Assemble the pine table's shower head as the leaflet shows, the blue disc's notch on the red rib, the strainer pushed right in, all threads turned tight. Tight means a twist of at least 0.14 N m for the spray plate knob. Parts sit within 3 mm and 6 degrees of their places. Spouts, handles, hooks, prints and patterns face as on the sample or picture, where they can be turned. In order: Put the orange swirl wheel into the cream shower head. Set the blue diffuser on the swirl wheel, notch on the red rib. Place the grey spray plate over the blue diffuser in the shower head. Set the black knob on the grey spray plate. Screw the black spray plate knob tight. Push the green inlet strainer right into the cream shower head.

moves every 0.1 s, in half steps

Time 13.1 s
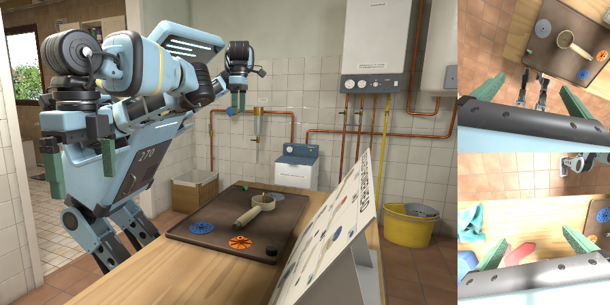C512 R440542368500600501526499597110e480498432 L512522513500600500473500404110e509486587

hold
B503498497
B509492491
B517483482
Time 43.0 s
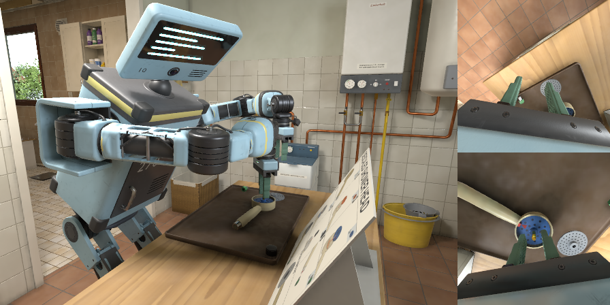C512 R532585474500600500479500598030e491534409 L554569525500600500533500406047e523520595

R478428458500530500500 L488526464500482500500
R459456424500552502500 L481538446500476500500
R451474403500564502500 L477548432500470500500
R449482399500566500500 L477550426500468500500
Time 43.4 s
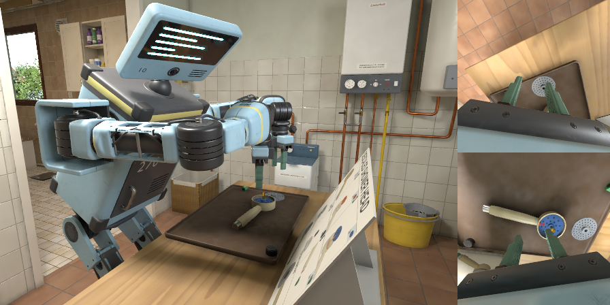C512 R526574463500600500506500600046e486529394 L551575517500600501546501411047e529520588

R447486401500568502500 L477548432498468500500e537500446
R447486401500568502500 L479542440498472500500e531498450
R447486401500568502500 L483530456498480500500
R447486401500568502500 L490520474500488500500
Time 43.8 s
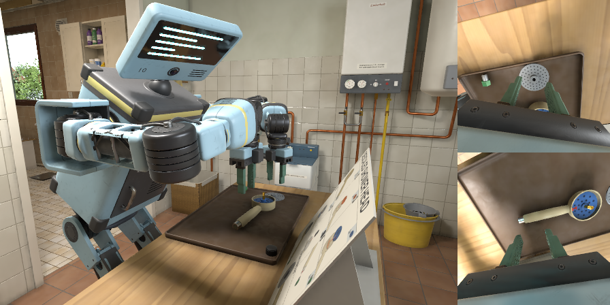C512 R515571441500600500553500585046e475529373 L546585503500600501564500423047e536520578

R447484401500568502500 L496508488500494500500
R447484399500568502500e417486423
R447484401500568502500
R449484401500568500500
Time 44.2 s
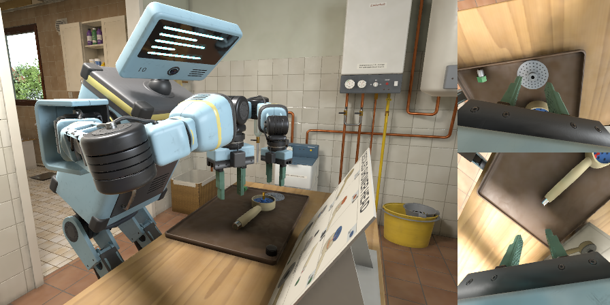C512 R502567417500600500590500543046e457526356 L546586501500600500567500426047e537520576

R449486401500568502500
R449484399500568502500
R447484401500566502500 L500500500
R447484401498566502500
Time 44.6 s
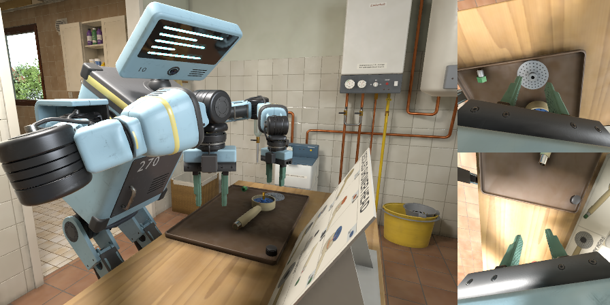C512 R491564396500600501600500494046e435526345 L546586501500600500567500426047e537520576

R451484405498564502500e402490475
R455486413500560500500e406488483
R467490434500544500500e432494491
R478494458500528500500e458498496
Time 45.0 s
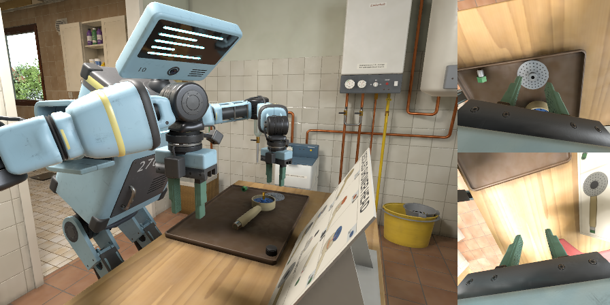C512 R481561378500600501588500453046e415525341 L545586501500600500567500426047e537520576

R490496480498514502500e484502498
hold
R502500500
hold
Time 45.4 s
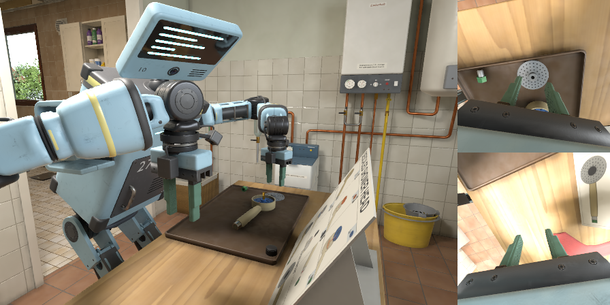C512 R480560375499600500585500448046e414525341 L546587501500600500567500426047e537520576

L500502500500500500489
L500512500
L498524500
L496540500
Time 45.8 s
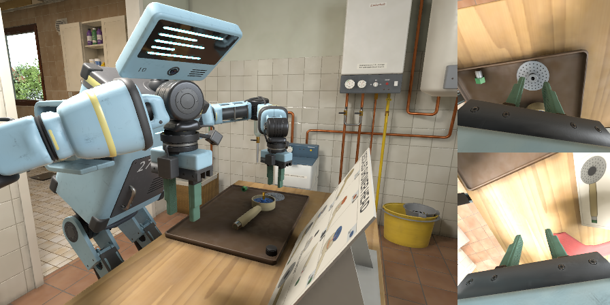C512 R480560375499600500585500448046e414525341 L545589501500600500567500426036e537521576

L496550502
L498546502
L500530500
L500514498
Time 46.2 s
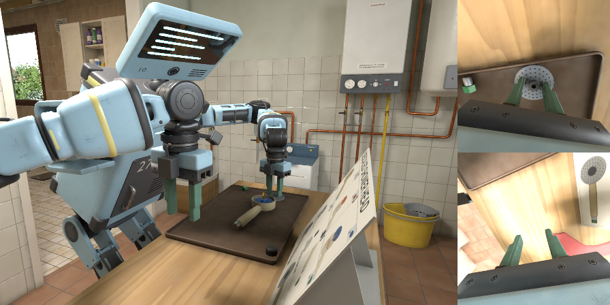C512 R480560375499600500585500448046e414525341 L545598501500600500567501426036e538525575

hold
hold
L500502502500500500465
hold
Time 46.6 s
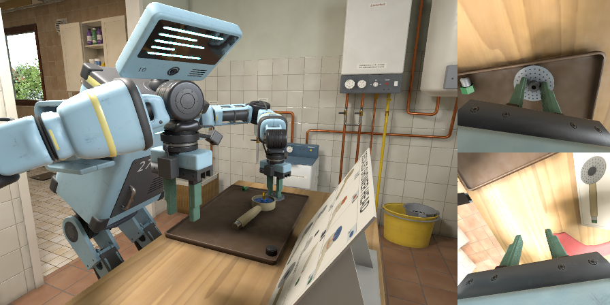C512 R480560375499600500585500448046e414525341 L545598501500600500567500426023e538525575

hold
hold
L500496500
L500484500
L500462498
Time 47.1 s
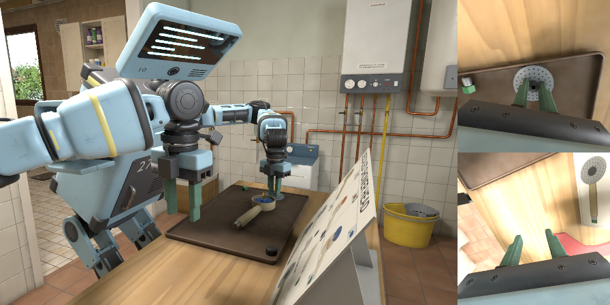C512 R480560375499600500585500448046e414525341 L545597501500600500567500426020e538525576

L498438496
L490430480e504466490
L475438454e514464464
L465458430500502500500e525472436
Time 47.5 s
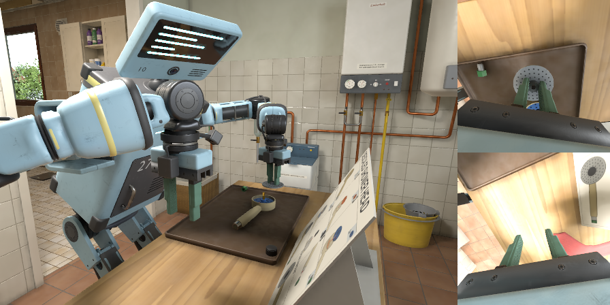C512 R480560376499600500585500448046e414525341 L543585498500600500567500426020e539519572

L459478418e529482418
L461492420500502500500e525484418
L465502428
L473506446
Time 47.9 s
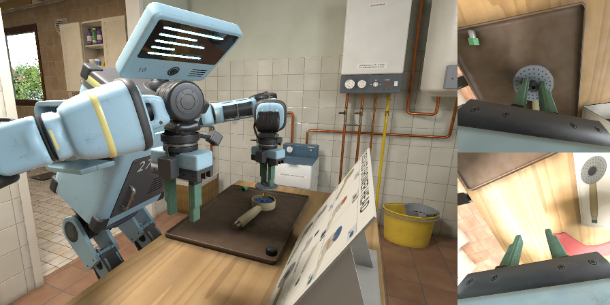C512 R480561375499600500585500448046e414525341 L534581480500600501566500425020e544516555

L480504462
L488502478
hold
hold
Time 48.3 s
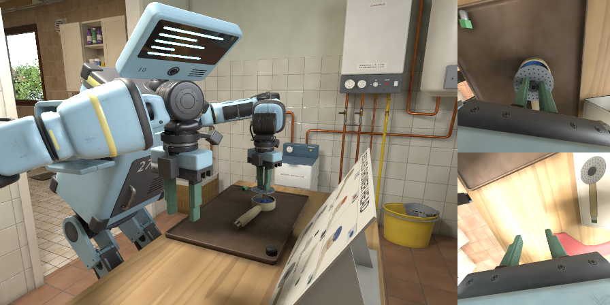C512 R480560375499600500585500448046e414525341 L531582475500600501566500425020e545516549

hold
hold
L500500500500502500500
L502502500500506500500
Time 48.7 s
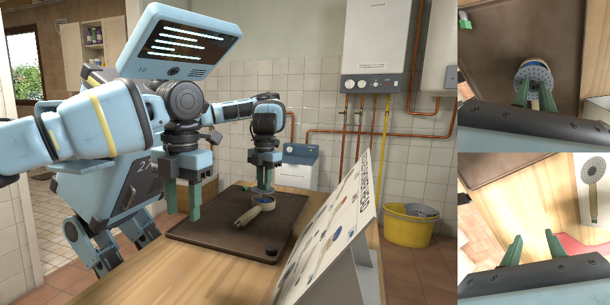C512 R480560375499600500585500448046e414525341 L531582475500600500565500424020e545516549

L504502502500508500500
L504504502500508500500
L502508502500506500500
L502510502
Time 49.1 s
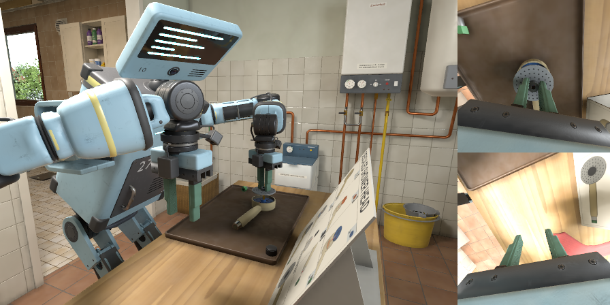C512 R480560375499600500585500448046e414525341 L532583475500600500561500421020e545517550

L502510500
L500510500
L500512500
L500512500
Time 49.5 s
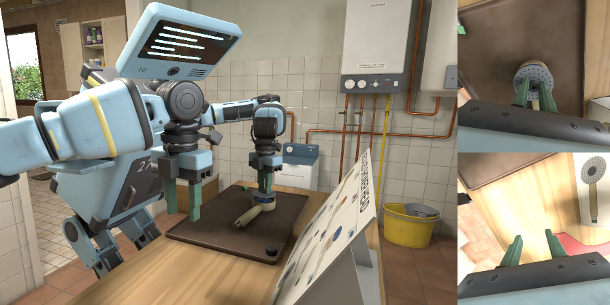C512 R480560375499600500585500448046e414525341 L532586475500600500561500421020e545518550

L500512500
L500512500
L500512500
L500510500
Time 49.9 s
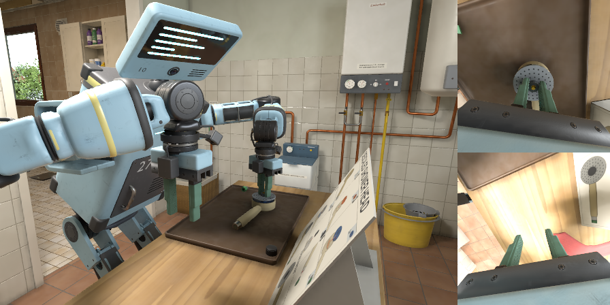C512 R480560375499600500585500448046e414525341 L532588475500600500561500421020e546519550

L500510500
L500510500
L500510500
hold
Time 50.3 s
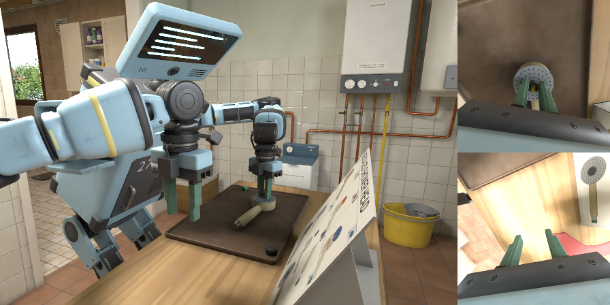C512 R480560375499600500585500448046e414525341 L532590475500600500561500421020e546520549

hold
L500502500500500500514
hold
hold
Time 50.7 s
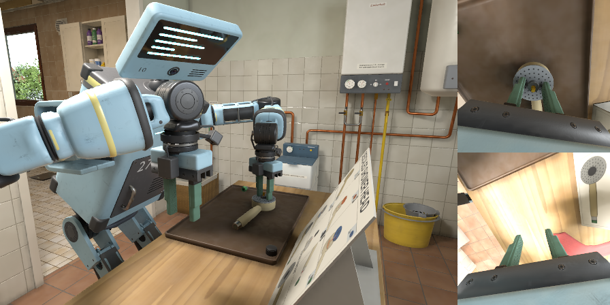C512 R480560375499600500585500448046e414525341 L532590475500600500561500421034e546520549

hold
L500500500
L500490500
L500474500
Re500498500 L498446494500496500500e496466500
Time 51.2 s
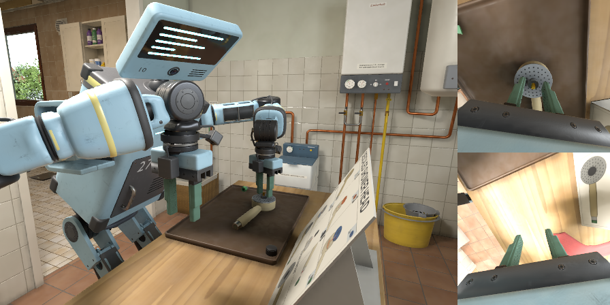C512 R480560375499600500585500448046e414525341 L532586475500600500562500421034e546519550

L498430484500488500512e496458490
L497452456500464500500e499468456
L495486426500440500500
L495508412500428500500
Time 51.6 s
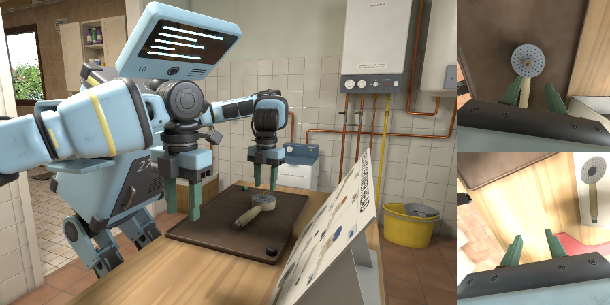C512 R480560376499600500585500448046e414524341 L532578467500600501579500439046e545513541

L495512410498426500500
L493512412498426500500
L493512414498428500500e487498412
L495514412500428500500
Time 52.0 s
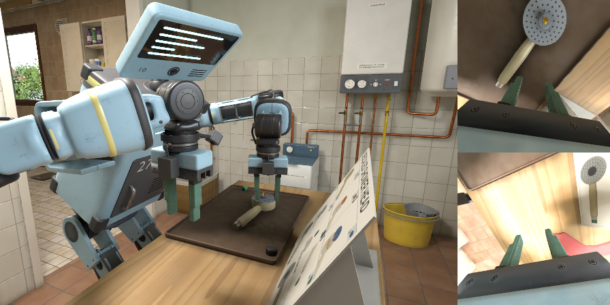C512 R480561375499600500585500448046e414524341 L530581445500600500600500496046e544513522

L495512412500426498500
L495512412498426498500
L495514414498428500500
L495514414498428500500
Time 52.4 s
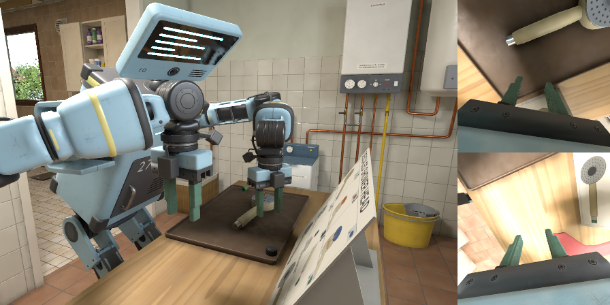C512 R480560375499600500585500448046e414525341 L529583429500600500591500542046e539515504

L493512414500428500500
L493512418500430500500
L495512426498438498500
L497508444498454498500
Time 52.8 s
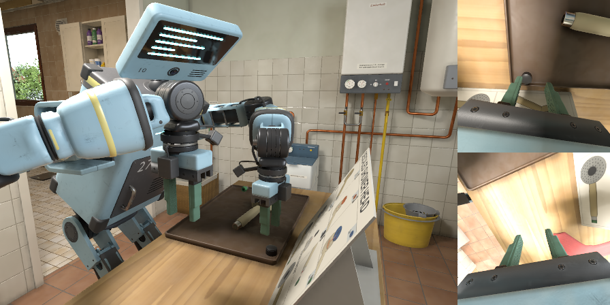C512 R480560375499600500585500448046e414525341 L528586410500600500555500583046e529519487

L500504466498472500500
L500502484500486500500
hold
hold
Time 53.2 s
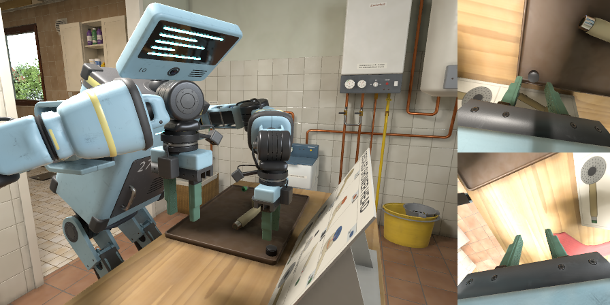C512 R480560375499600500585500448046e414525341 L528587406500600501547500588046e525521482

hold
L502512500498500500490
L502526500
L502542500
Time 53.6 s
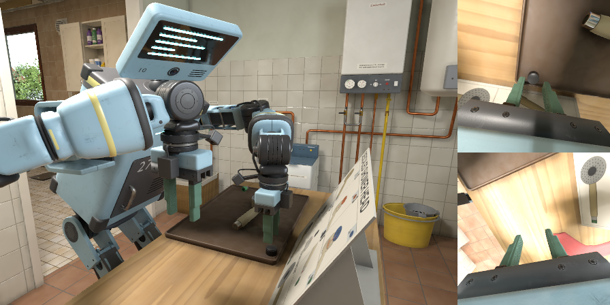C512 R480560375499600500585500448046e414525341 L528590406500600500547500588036e526522482

L500550500
L500544500
L500532500500500498464
L500516500
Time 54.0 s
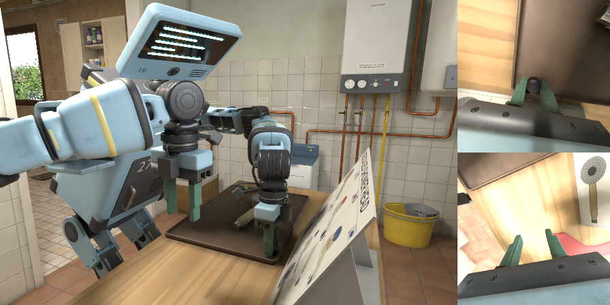C512 R480560375499600500585500448046e414525341 L528598406500600500547500588027e525527482

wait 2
L500506500
L500496500
L500480502
L500450510500496502500
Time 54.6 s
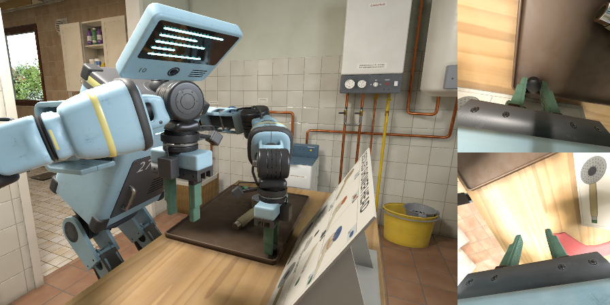C512 R480561375499600500585500448046e414525341 L528597406501600500547500588027e526526482

L500432524500488502500
L503442552500470500500e535448552
L505466582500452500500e547448575
R500500500 L507482600500442502500
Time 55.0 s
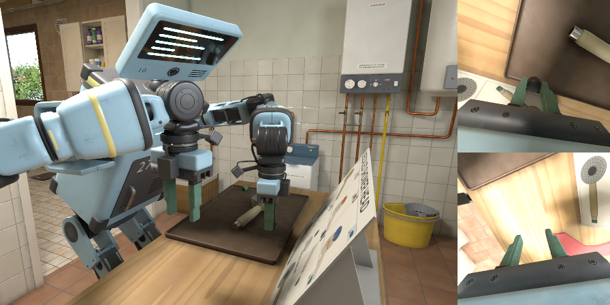C512 R480561375499600500585500448046e414525341 L528586414501600500533500594027e533516493

L507490604500438502500
L505496602502438502500
L505494602502440500500
L505492602500440500500
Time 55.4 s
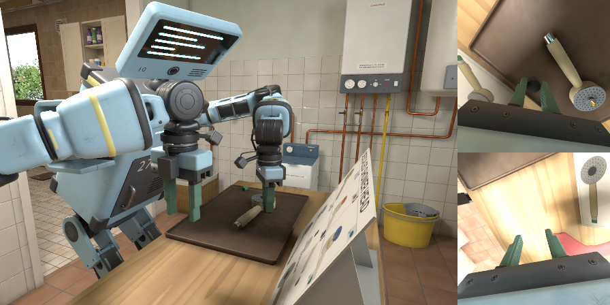C512 R480561375499600500585500448046e413524341 L530583439501600500483500599027e541509512

L507492604500440502500
L507494604500440502500e509476594
L505496602502440502500e503476594
L505500596502448500500e499484590
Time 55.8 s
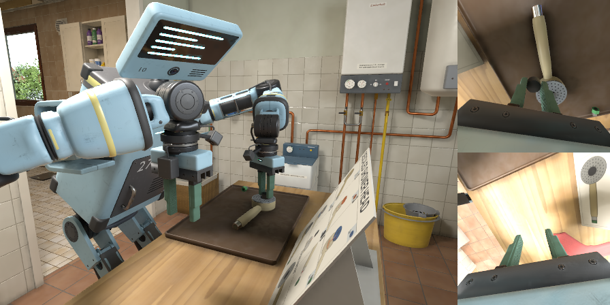C512 R480561375499600500585500448046e414524341 L531582461500600499442501582027e543504533

L505504586500456500500e497496582
L505508564500470500500e497502560
L502508538502484502500e498502536
L502506518502494500500e498500514
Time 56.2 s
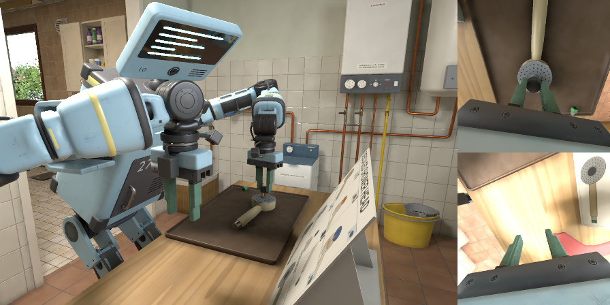C512 R480560375500600500585500448046e414524341 L532583475500600500425500566027e543503547

hold
L500500500500500500500
hold
R502502502
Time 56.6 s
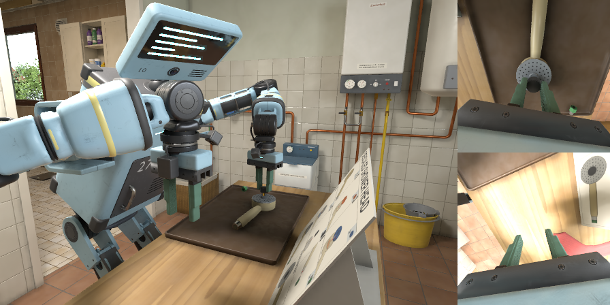C512 R480560375499600500585500448046e414525341 L532583475500600500424500565027e543503547

R506506512504500498500
R512510528506500496500
R525520552510500494500
R537528574514500492500
